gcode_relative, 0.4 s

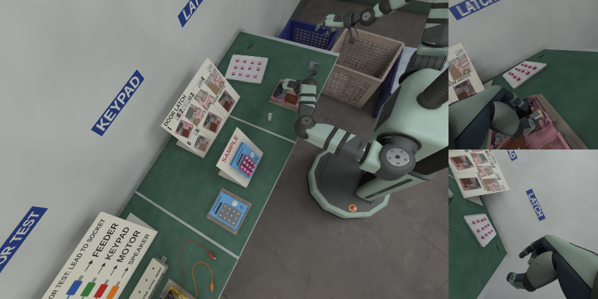R 495 -351 233, 49 -15 -86, 86 21 46, 20, tips 12 16 104, 13 62 106, 5 36 62, -9 34 55. L 554 -145 42, 13 -40 -91, -99 -6 -12, 10, tips 13 -24 104, 13 -56 105, 5 -37 53, -8 -36 47. Base. Camera 321 608 1093, 33 -24 -91, -86 -48 -19

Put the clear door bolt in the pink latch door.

T1 G91 G1 X0.0 Y0.0 Z0.0 A0.0 B0.0 C0.0 S20.2
T2 G91 G1 X-12.1 Y5.3 Z13.9 A0.0 B0.0 C0.0 S10.5
T2 M100 (thumb) 0.0 1.2 0.0
T2 M100 (middle) 0.0 1.3 8.0
T2 M100 (ring) 0.1 2.2 7.5
